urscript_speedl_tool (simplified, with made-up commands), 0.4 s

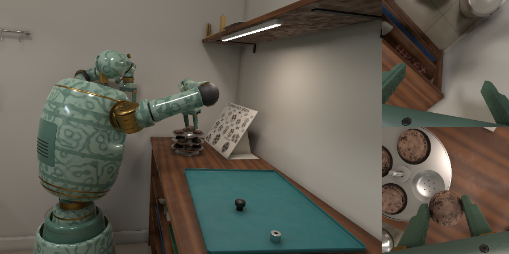R 21 277 1428, 16 97 19, 77 0 -63, 46. L -363 209 1661, 0 100 0, -73 0 69, 110. Base. Camera 450, 1 19 98, 100 -6 0

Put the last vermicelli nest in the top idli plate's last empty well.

right: speedl(in_tool([0.015, -0.016, 0.015, 0.00, 0.00, 0.00]), a=5)
right: rq_move(155)
left: speedl(in_tool([0.000, 0.000, 0.000, 0.00, 0.00, 0.00]), a=5)
left: rq_move(0)
set_base([0.000, 0.000, 0.000])
